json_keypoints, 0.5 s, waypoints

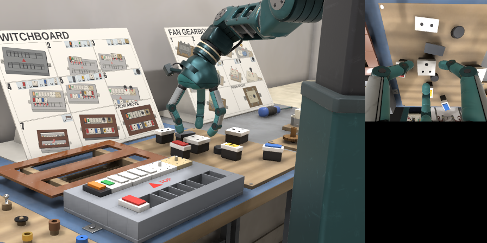R 439 171 58, 0 0 -100, 26 -97 0, 62, tips 0 -40 152, 34 20 153, -34 20 153. Base. Camera -674 336 340, 97 -11 -23, -11 -99 4
{"arm": {"points": [438.9, 171.3, 178.2, 427.9, 211.0, 58.2, 449.2, 131.3, 58.2], "thumb": [0.0, -39.6, 152.2], "index": [34.0, 19.6, 152.6], "middle": [-34.5, 19.9, 152.7]}, "base": [0.0, 0.0, 0.000]}

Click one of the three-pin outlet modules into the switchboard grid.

{"arm": {"points": [438.1, 170.3, 157.5, 428.5, 206.1, 37.5, 447.1, 134.2, 37.6], "thumb": [0.0, -34.6, 152.2], "index": [28.5, 16.6, 152.6], "middle": [-29.0, 16.9, 152.7]}, "base": [0.2, 0.0, 0.000]}
